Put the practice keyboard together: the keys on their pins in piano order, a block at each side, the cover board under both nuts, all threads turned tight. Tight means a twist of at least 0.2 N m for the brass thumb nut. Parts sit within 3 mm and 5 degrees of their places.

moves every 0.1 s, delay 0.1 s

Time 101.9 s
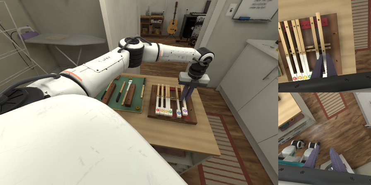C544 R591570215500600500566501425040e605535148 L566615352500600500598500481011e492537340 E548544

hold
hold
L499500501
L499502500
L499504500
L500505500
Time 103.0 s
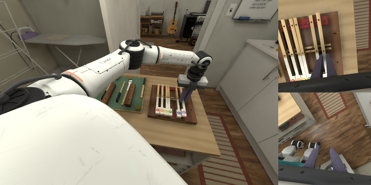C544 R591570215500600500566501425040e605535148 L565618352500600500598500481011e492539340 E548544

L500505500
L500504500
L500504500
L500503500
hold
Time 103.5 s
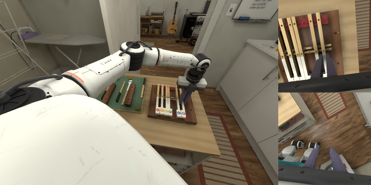C544 R591570215500600500566501425040e605535148 L565621352500600500598500481011e492541339 E548544

hold
L500500500500500500510
L500500500500500500505
hold
hold
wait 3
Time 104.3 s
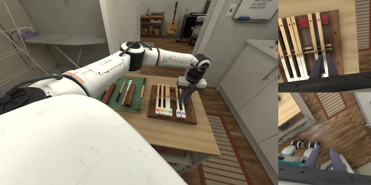C544 R591570215500600500566501425040e605535148 L565621352500600500598500481016e492541339 E548544

L500495500
L500489500
L500480500
L500472500
L500471500
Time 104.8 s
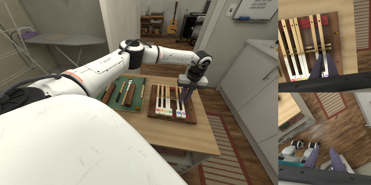C544 R591570215500600500566501425040e605535148 L565614352500600500598500481016e491537340 E548544

L500475500
L500483500
L500490500
L500496500
hold
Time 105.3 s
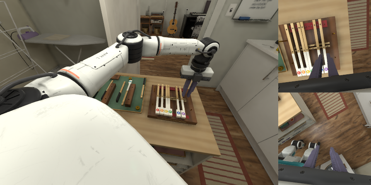C544 R591570215500600500566501425040e605535148 L565604352500600500598500481016e491533340 E548544

hold
L495500501500500500510
L487500503
L476500506
L465500508
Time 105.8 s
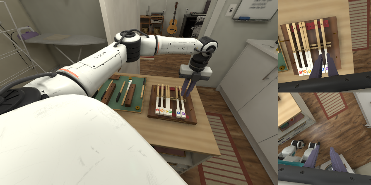C544 R591570215500600500566501425040e604535148 L561604353500600500598500481016e485533343 E548544

L453500510
L444500511
L440500512499499500500
L438500513
L438500513
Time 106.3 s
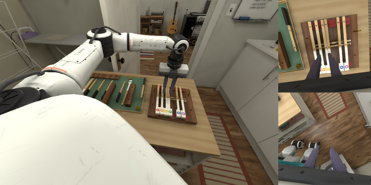C544 R591570215499600500566501425040e605535148 L537604358501600500598499482026e461532349 E548544

L438500513
L438500513
L439500513500499501500
L439500513
L439500513
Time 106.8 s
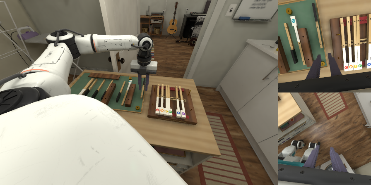C544 R591570215499600500566501425040e605535148 L502604366501600500598499483026e429534345 E548544

L439500513
L439500512
L439501512499499501500
L439500513
L439500513
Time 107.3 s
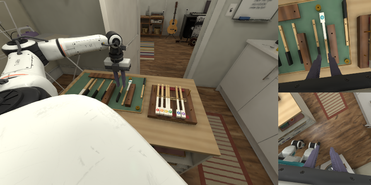C544 R591570215500600500566501425040e605535148 L468604373501600500599499483026e405536332 E548544

L439500513e477505474
L439500513e481506477
L439500513e483505478
L439500513501499501500e487504482
L439501513
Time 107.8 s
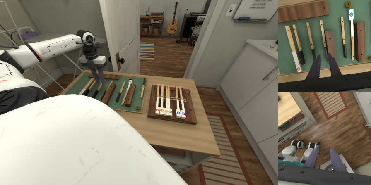C544 R591571215500600501566501425040e605535148 L434604381501600500599499484026e393539318 E548544

L440501513
L442504512
L453516510
L466527508e501503501
L481529505500500501500e502504502
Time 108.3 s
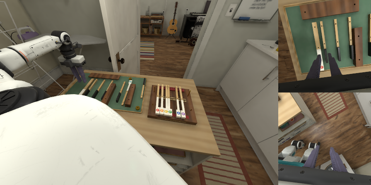C544 R591571215500600501566501425040e605535148 L403608387501600500599499485026e389539313 E548544

L493526503e502502502
L499518501e501501500
L500510500
L501504500
hold
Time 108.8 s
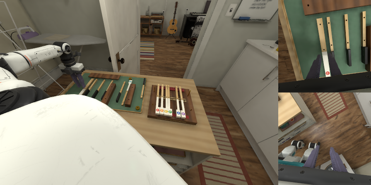C544 R591571215500600500566501425040e605535148 L398619389500600500599500485026e390541315 E548544

hold
L500500500
L499501500
L499506500
L500511500
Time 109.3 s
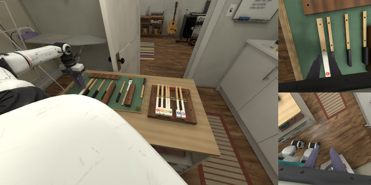C544 R591571215500600500566501425040e604535148 L398620389500600500599500485026e390541315 E548544

L501515500
L500516500
L500512500
L500508500
hold
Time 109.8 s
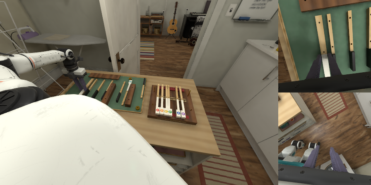C544 R591571215500600500566501425040e605535148 L398628388500600500599500485026e391541316 E548544

hold
L500500500
hold
L500500500500500500474
hold
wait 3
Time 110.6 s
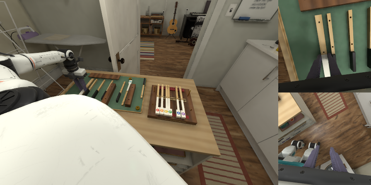C544 R591571215500600500566501425040e605535148 L398628389500600500599500485021e391541316 E548544

hold
L500499500
L500494500
L500486500
L500473500
L501462500e496501493
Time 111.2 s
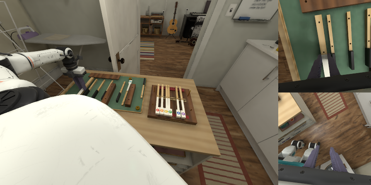C544 R591571215500600500566501425040e605535148 L398623388500600500599500485021e391540316 E548544

L505455499
L513455497
L533468493
L552483490
L562494488e505502507
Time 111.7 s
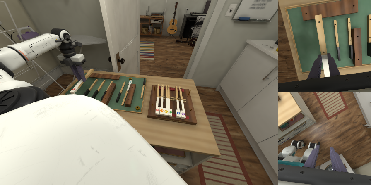C544 R591571215500600500566500425040e605535148 L408603386500600500599500485021e389539313 E548544

L565499487
L566500487500501499500
L567500486
L566500486
L565500487
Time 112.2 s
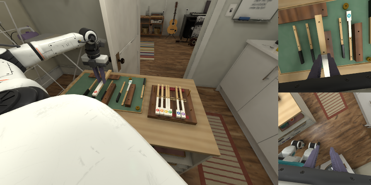C544 R591571215500600500566500425040e604535148 L444602379499600501599501484021e394538320 E548544

L565500487
L565500487499501499500
L565500487
L565500487
Re499500500 L565500487e545493525
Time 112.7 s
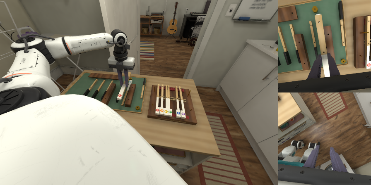C544 R591571215500600500566500425040e605535148 L484602371499600499599501483021e416536339 E548544

L565499488e548492522
L565499488501501499500e551494519
L564500487e554496515
L565500487
L565500487
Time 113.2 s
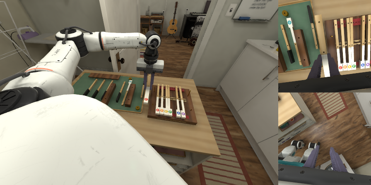C544 R591570215500600500566500425040e605535148 L516602364499600500598501483021e440532348 E548544

L565499487
L564500487
L565500487501501499500
L564501488
L559506489
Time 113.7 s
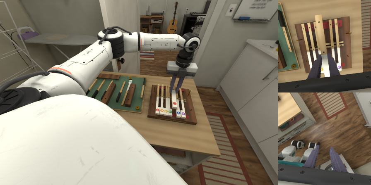C544 R591570215500600500566500425040e605535148 L556602355499600499598501482021e482532344 E548544

L550513491
L530521495
L511526499
L502521502
L499512502
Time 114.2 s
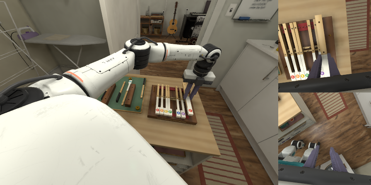C544 R591570215500600500566500425040e605535148 L570612352500600500598500482021e497537337 E548544

L499505501
hold
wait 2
L500500500
L500502500500501500500
L500504500
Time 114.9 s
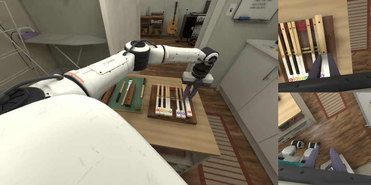C544 R591570215500600500566501425040e605535148 L570614353500600500598500482021e497539337 E548544

L500504500
L500504500
L500504500
L500504501
L500504501
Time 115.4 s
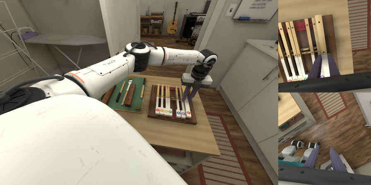C544 R591570215500600500566501425040e605535148 L570617353500600500598500481021e497540337 E548544

L500504500
L500504500
L500503500
hold
hold
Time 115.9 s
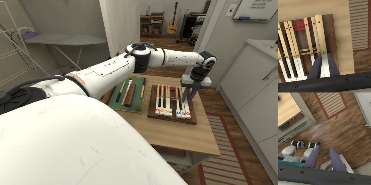C544 R591570215500600500566501425040e605535148 L570619353500600500598500481021e497541336 E548544

hold
L500500500500500500510
L500500500500500500509
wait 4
L500497500
L500492500
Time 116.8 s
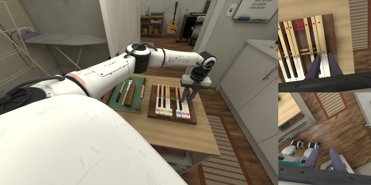C544 R591570215500600500566501425040e605535148 L570619353500600500598500481030e497541336 E548544

L499482500
L497470501
L486469509
L468478519
L454488527
